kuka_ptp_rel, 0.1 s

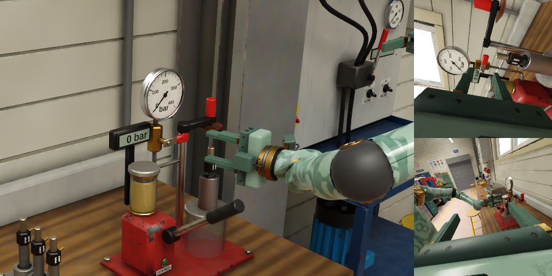R joints 35 31 -17 123 -99 71 -50, 393 -53 1312, 11 99 -7, 99 -11 2, 110. L joints 53 66 -81 107 -19 -67 42, 569 387 1135, 98 18 -2, -2 1 -100, 44. Torso joints 466. Camera -305 1375 1634, 63 -70 -34, -73 -68 6

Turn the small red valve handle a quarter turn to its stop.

R: PTP_REL {A1 0.05, A2 -0.03, A3 -0.03, A4 -0.21, A5 0.06, A6 0.04, A7 -0.15}
L: PTP_REL {A1 1.21, A2 -2.31, A3 0.21, A4 -4.35, A5 -0.94, A6 3.36, A7 -0.70}
